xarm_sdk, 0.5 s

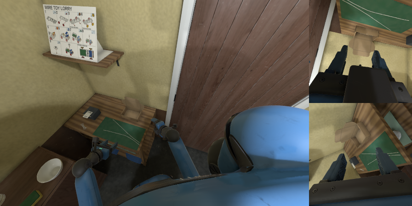R 453 -175 294, 78 14 -61, -60 -11 -79, 70. L 439 145 277, 61 -43 -67, 57 82 0, 60. Base. Head -22 49. Camera 101 -29 968, 61 -25 -75, -38 -93 0
right.set_servo_cartesian([452.7, -175.0, 293.9, -127.9, -0.3, -79.8])
right.set_gripper_position(633)
left.set_servo_cartesian([438.9, 144.6, 276.7, -179.9, 47.8, 145.0])
left.set_gripper_position(543)
base.move(0.0, 0.0, 0.0)
head.move(-22.0, 48.9)

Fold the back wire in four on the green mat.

right.set_servo_cartesian([453.7, -175.2, 293.3, -128.0, -0.3, -79.8])
left.set_servo_cartesian([439.8, 144.3, 276.3, -179.9, 47.8, 145.1])
base.move(82.8, 129.4, -15.0)
